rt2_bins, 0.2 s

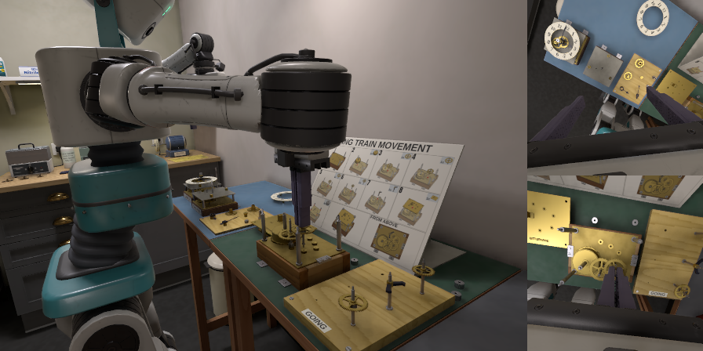R 359 -267 122, 0 0 -100, 0 -100 0, 3. L 353 239 317, 0 0 -100, 61 -79 0, 128. Base. Camera 1 -772 357, 46 86 -21, 87 -49 -7

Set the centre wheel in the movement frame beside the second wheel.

0 128 128 123 128 128 128 254 128 128 128 128 128 128 0 128 128 128
